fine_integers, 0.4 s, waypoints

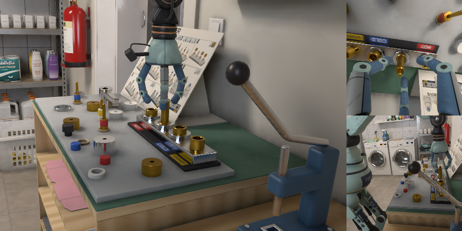R 591 -93 107, 1 0 -100, 33 94 0, 60, tips 0 -38 147, 33 20 146, -32 19 146. Base. Camera 239 -889 325, 42 86 -28, 91 -42 5
59106,-9305,10656,5212,30869,32,6013,0,-3832,14672,3281,1980,14646,-3232,1912,14646,0,0,0

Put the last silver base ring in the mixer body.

56363,-4922,11980,5201,30887,4,6163,0,-3941,14680,3381,1980,14646,-3346,1996,14642,-2,0,0
